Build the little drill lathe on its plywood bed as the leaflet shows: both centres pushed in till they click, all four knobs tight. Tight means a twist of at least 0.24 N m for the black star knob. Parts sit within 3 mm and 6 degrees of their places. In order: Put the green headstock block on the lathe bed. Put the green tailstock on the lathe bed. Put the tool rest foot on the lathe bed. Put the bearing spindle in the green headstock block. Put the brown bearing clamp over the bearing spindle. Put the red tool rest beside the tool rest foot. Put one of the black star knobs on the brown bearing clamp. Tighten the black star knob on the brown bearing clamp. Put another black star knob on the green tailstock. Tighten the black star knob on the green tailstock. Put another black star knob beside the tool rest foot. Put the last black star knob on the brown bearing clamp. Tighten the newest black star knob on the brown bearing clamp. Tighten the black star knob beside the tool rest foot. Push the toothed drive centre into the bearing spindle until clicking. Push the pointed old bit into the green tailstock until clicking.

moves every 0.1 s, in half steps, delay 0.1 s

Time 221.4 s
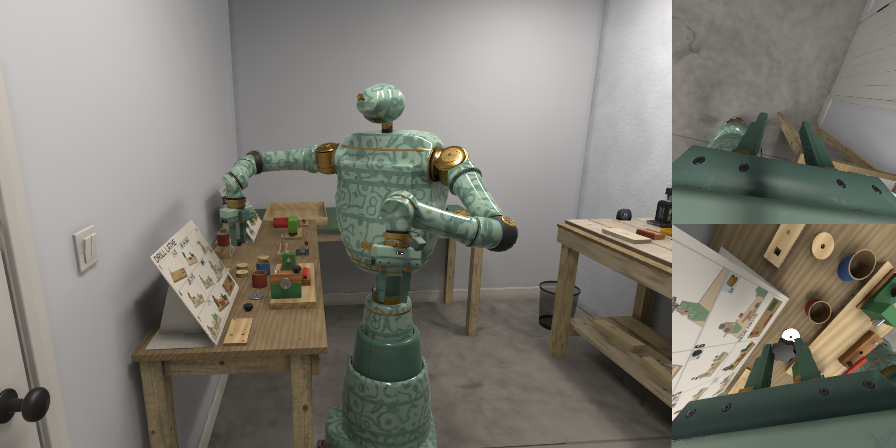C514 R421608610499600500555501584030e421546680 L533607491493597477404487475049e603574521

R562500433500464500500 L467498509520470499500
R562500433500464500500 L466498508521470497500
R562500433498464499500 L466500508521470497500
R560500432498462499500 L467500509520472499500
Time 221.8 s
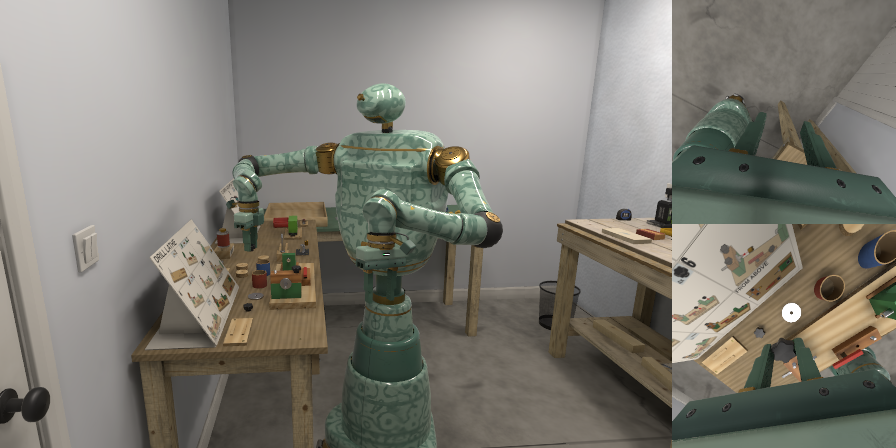C514 R434608595499600500530500595030e419549664 L526607493498600492412495453049e593570519

R560498432500462500500 L479498505513484499500
R562498433500464500500 L493498503
R562498433500464500500
R562498433500464500500 L502498501499500502500
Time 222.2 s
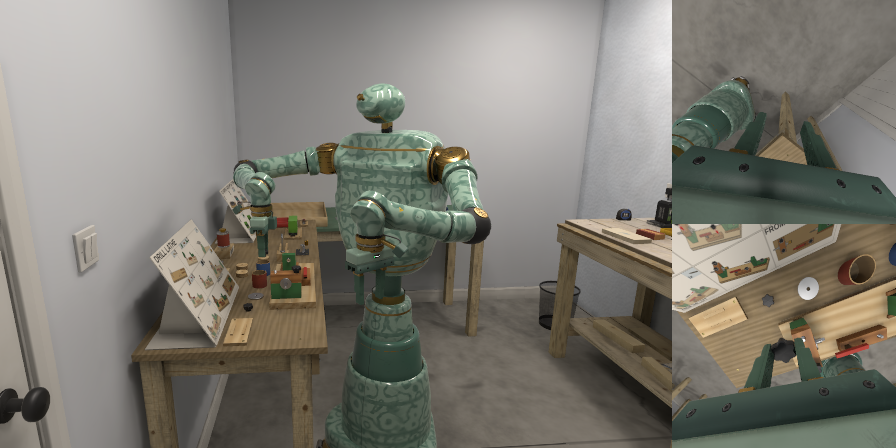C514 R447608580499600500503500600030e422551645 L522607494500600500417500444049e589568519

R560500432498462499500
R562500433497462501500
R562500433497464501500
R560498432500464500500
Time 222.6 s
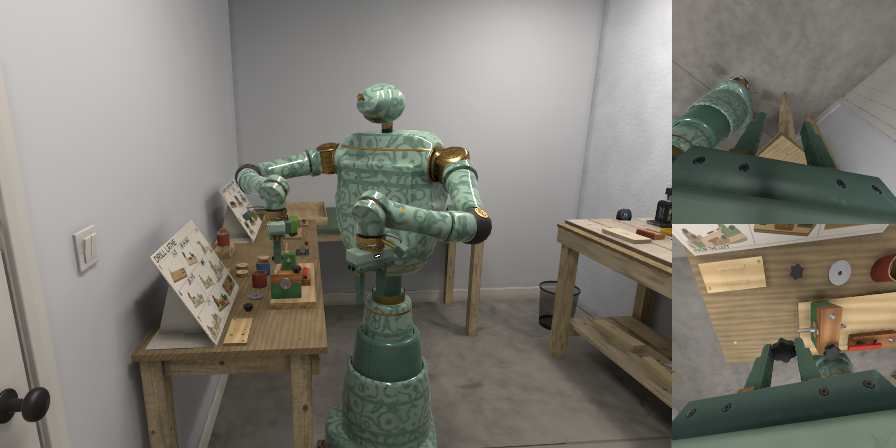C514 R461608566499600500475500597030e428553628 L522607494499600499417499444049e589568519

R560498432500464500500
R557498437497466501500
R536500461497478501500
R513500487
